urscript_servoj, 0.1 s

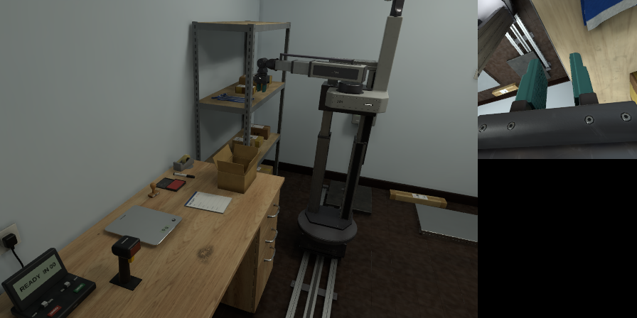R joints 100 100 100 0 -90 -88, -53 -591 1166, 0 0 -100, -21 -98 0, 30. Torso joints 879. Base. Camera 2101 43 1647, -85 -31 -42, -36 93 3
servoj([1.7429, 0.100, 0.100, -0.0008, -1.5690, -1.5301])
rq_move(174)
set_torso([0.879])
set_base([0.000, 0.000, 0.0000])

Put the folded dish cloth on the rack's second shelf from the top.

servoj([1.7562, 0.080, 0.080, 0.0003, -1.5780, -1.5084])
